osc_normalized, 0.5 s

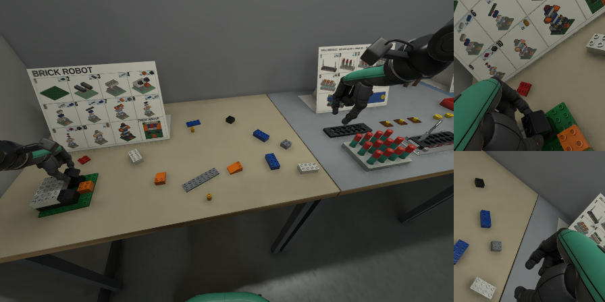R 488 -307 243, 0 -1 -100, 100 10 0, 15, tips 15 25 125, 15 68 125, 6 44 75, -10 40 67, -22 39 60. L 469 470 61, -1 -1 -100, -97 -24 2, 15, tips 15 -27 124, 15 -67 125, 7 -45 63, -10 -42 56, -22 -42 51. Base. Head -2 40. Camera 124 -3 485, 71 -3 -71, -4 -100 0

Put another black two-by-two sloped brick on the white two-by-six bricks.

[0.000, 0.000, 0.000, 0.000, 0.000, 0.000, 0.67, 0.000, 0.000, 0.000, 0.000, 0.000, 0.000, 0.000, 0.000, 0.000, 0.000, 0.000, 0.000, 0.000, 0.000, 0.000, -0.011, 0.025, -0.094, 0.007, 0.000, 0.007, 1.00, 0.000, 0.000, 0.000, 0.000, 0.000, 0.000, 0.000, 0.000, 0.000, 0.000, 0.000, 0.000, 0.000, 0.000, 0.000, 0.000, 0.000, 0.000, 0.000, 0.000]
